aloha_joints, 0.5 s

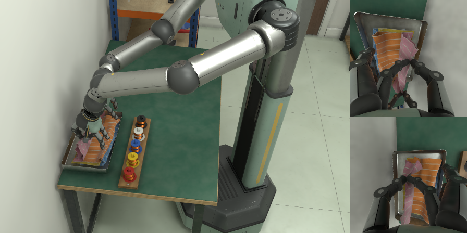R joints 43 -8 -33 55 -32 -102 -98, 639 -49 124, 12 -37 -92, -92 31 -25, 0, tips 0 -13 147, 23 77 145, 0 2 147, -23 86 142. L joints 81 16 -108 55 -49 6 -70, 710 87 122, 23 -25 -94, 89 -35 31, 0, tips 0 12 146, 23 -77 145, 0 -5 148, -23 -87 142. Torso joints 847. Base. Camera 756 1165 1294, -25 -66 -71, -95 31 4
[1.411, 0.276, -1.877, 0.960, -0.847, 0.097, -1.217, 0.00, 0.000, 0.012, 0.146, 0.023, -0.077, 0.145, 0.000, -0.005, 0.148, -0.023, -0.087, 0.142, 0.752, -0.138, -0.572, 0.954, -0.556, -1.774, -1.716, 0.00, 0.000, -0.013, 0.147, 0.023, 0.077, 0.145, 0.000, 0.002, 0.147, -0.023, 0.086, 0.142, 0.847, 0.000, 0.000, 0.000]

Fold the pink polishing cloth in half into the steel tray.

[1.407, 0.268, -1.885, 0.950, -0.865, 0.105, -1.215, 0.00, 0.000, 0.002, 0.142, 0.023, -0.077, 0.145, 0.000, 0.010, 0.141, -0.023, -0.088, 0.141, 0.736, -0.143, -0.553, 0.956, -0.559, -1.773, -1.719, 0.00, 0.000, -0.002, 0.142, 0.023, 0.078, 0.145, 0.000, -0.010, 0.141, -0.023, 0.089, 0.140, 0.847, 0.000, 0.000, 0.000]
